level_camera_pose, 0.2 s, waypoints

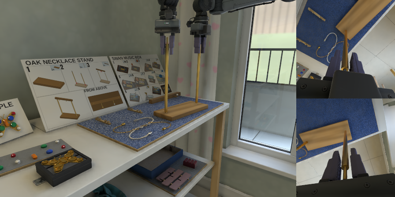R 248 14 1012, 0 100 0, 79 0 61, 24. L 78 15 856, 0 100 0, 97 0 -25, 24. Base. Camera 1108, 0 24 97, 100 0 0
R562504503500600500579500561024 L519504464500600500597500475024 B500500500

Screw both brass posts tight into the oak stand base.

R562503503500600500579500561000 L519504464500600500597500475000
